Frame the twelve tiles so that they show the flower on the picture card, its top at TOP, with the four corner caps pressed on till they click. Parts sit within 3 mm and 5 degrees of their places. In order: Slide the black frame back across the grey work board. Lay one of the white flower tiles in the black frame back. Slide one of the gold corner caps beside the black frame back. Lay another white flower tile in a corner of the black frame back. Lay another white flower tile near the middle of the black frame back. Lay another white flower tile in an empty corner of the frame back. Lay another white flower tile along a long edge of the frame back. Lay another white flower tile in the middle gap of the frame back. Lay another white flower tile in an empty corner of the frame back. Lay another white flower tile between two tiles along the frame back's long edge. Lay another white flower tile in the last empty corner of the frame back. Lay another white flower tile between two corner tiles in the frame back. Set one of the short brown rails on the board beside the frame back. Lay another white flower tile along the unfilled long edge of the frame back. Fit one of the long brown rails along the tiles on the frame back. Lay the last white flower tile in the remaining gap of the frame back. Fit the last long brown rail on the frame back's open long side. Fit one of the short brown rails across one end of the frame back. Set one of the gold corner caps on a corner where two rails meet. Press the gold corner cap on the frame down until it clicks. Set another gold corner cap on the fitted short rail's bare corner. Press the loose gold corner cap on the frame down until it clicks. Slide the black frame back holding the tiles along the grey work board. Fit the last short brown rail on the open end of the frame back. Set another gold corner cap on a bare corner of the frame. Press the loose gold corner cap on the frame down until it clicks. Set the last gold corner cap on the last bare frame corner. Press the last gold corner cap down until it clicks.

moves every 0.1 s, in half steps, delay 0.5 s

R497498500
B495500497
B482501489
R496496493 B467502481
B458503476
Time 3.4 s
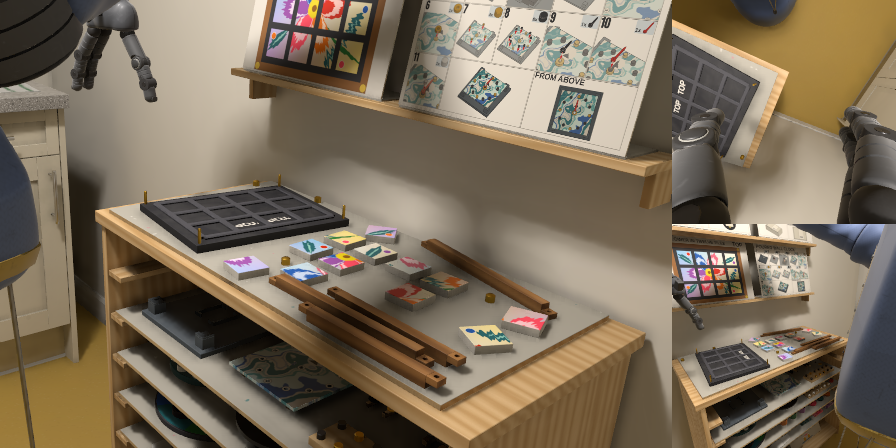C519 R394557613501600501412500548152t500408677i515590678m485590678e472443542

B458503475
B467502480
B482501490
hold
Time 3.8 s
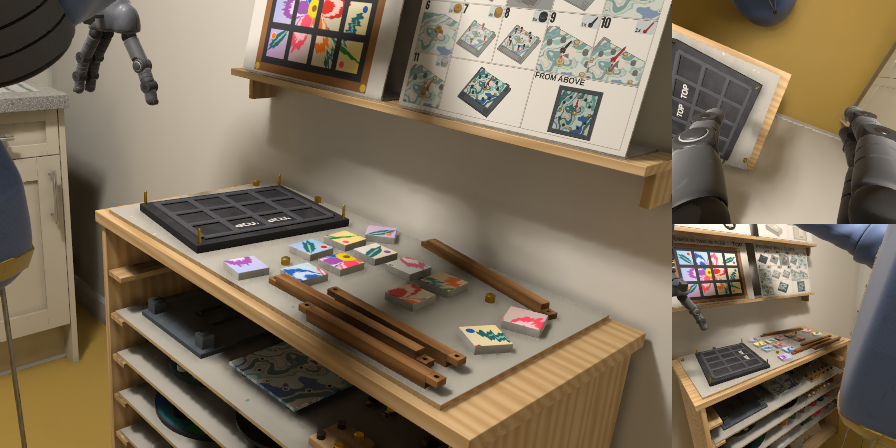C519 R395558606500600500414500551152t500408677i515590678m485590678e471443531

hold
hold
hold
hold
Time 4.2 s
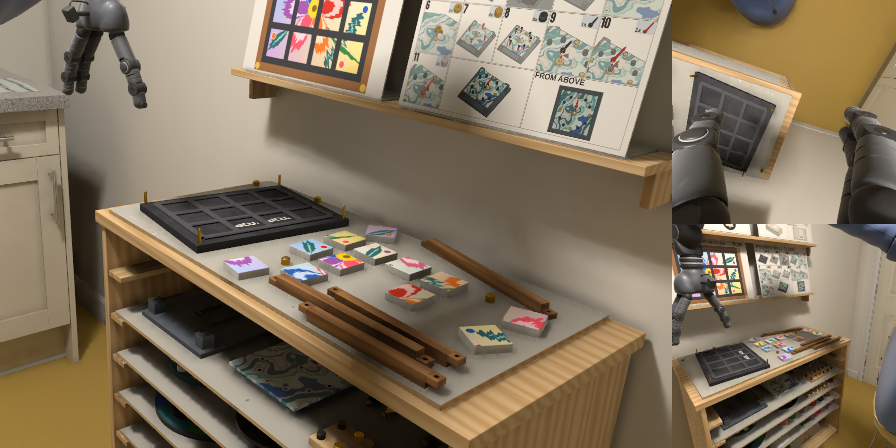C519 R396556590501600501417500555152t500408677i515590678m485590678e468444513

hold
hold
R524520501500506500500t500501500i500499500m500499500
R551538499500512500500t500510500i500490500m500490500
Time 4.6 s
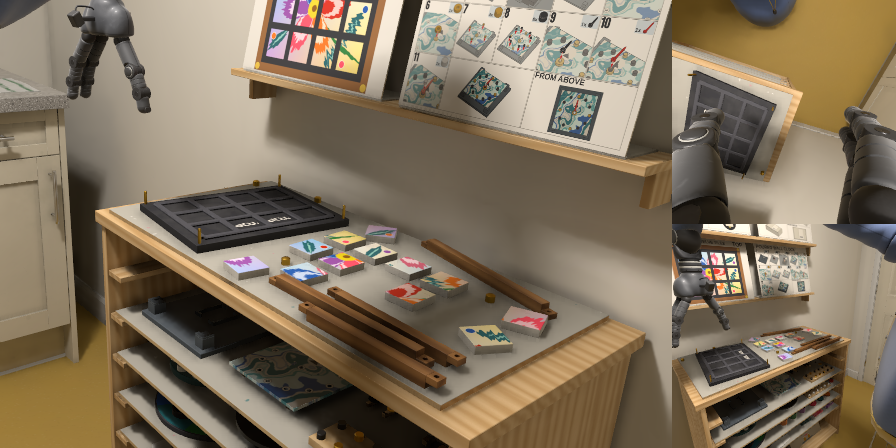C519 R397557592500600500417500555152t500408677i515590678m485590678e468443513

R578556499500518500500t500512500i500488500m500488500
R592568499500522500500t500511500i500489500m500489500e560548486
R600576499500524500500t500508499i500490499m500490499e563554483
R599574500500524500500t500507500i500489500m500489500e562556481
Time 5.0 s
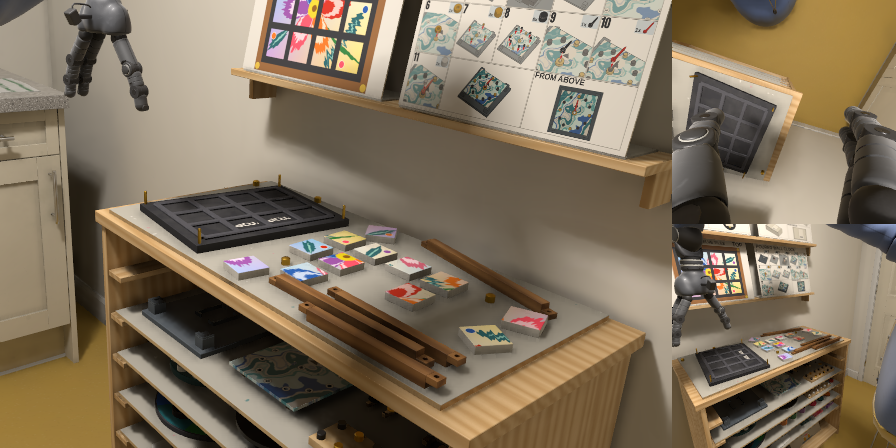C519 R398559591501600501418500557152t500408677i515590678m485590678e470444513

R600574499500526500500t500506500i500490500m500490500e556556481
R600574499501526499500t500506500i500496500m500496500
R595572499501524499500t500507500i500496500m500496500
R589566499501520499500t500499500
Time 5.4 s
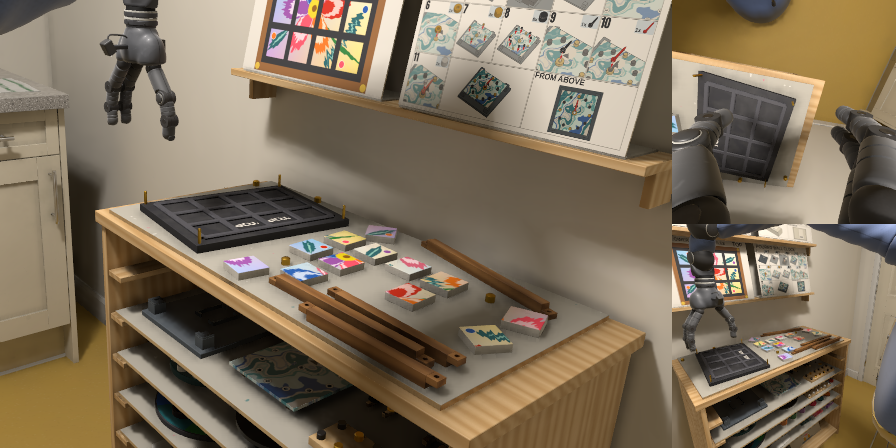C519 R418574591500600500428500569132t500422677i515576679m485576679e483454509

R566550500501516499500t500507501i500490500m500490500
R542532499501512499500t500502500i500499500m500499500
R518514498t500509500i500494500m500494500e504508498
R506502500t500500499i500504500m500504500e497500503
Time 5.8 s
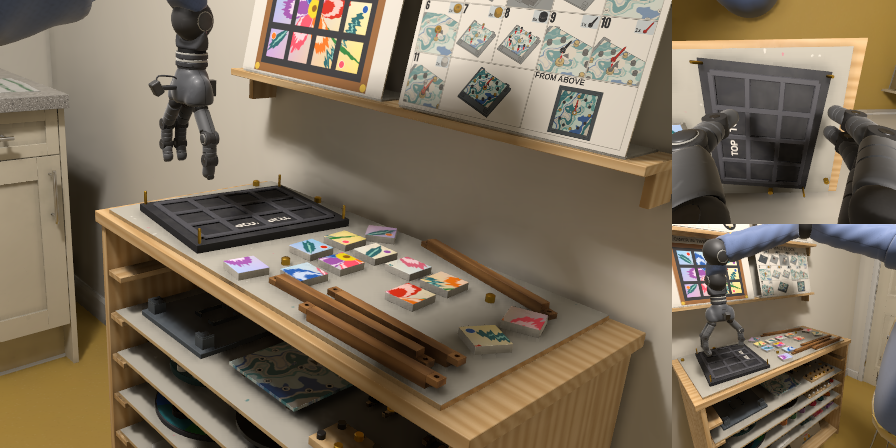C519 R441591591500600500443500582115t500430677i515567678m485567678e495467505

Re499506504
hold
hold
hold
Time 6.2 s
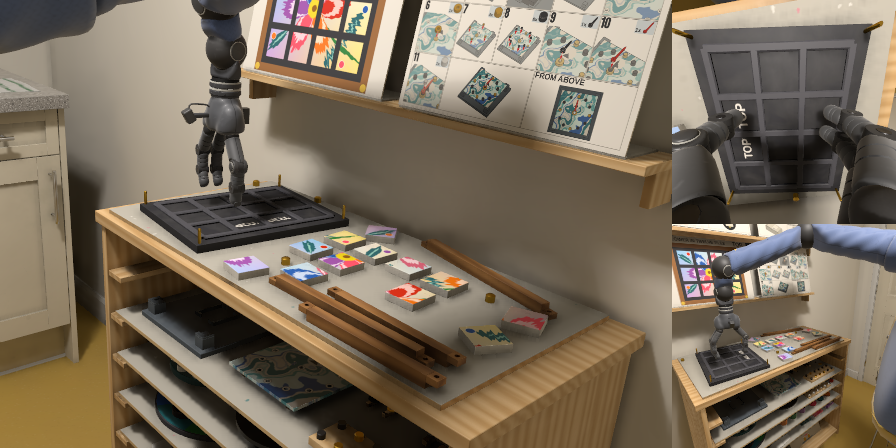C519 R452599591500600500450500587106t500434677i515562678m485562678e500472502

hold
hold
hold
R496496499
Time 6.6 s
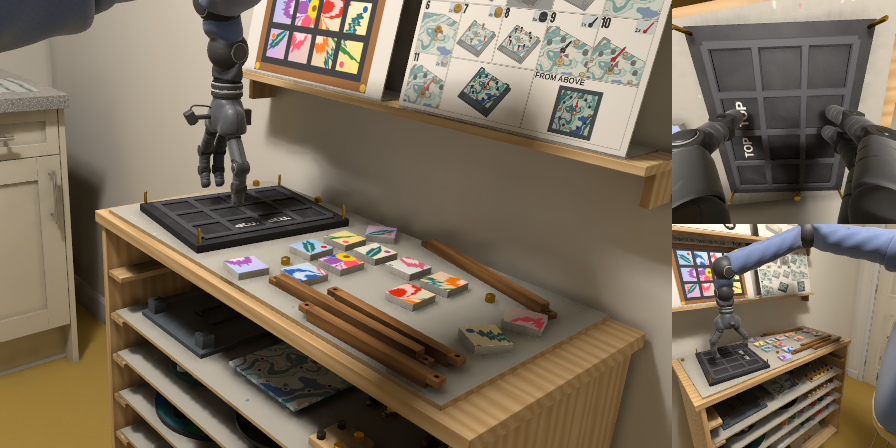C519 R453599591500600500450500586109t500433677i515565678m485565678e500472502

R494494497
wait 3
R497520497499502499500
R497540494500504497500
R498540496500502497500
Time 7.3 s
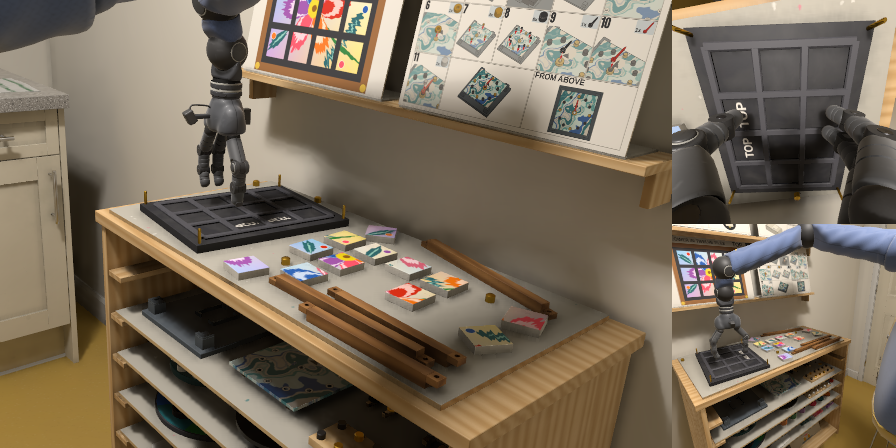C519 R452599591500600501450500586109t500433677i515565678m485565678e500472502

R497526497
R497514500
R497508497
R491502495e497500503
R484498491
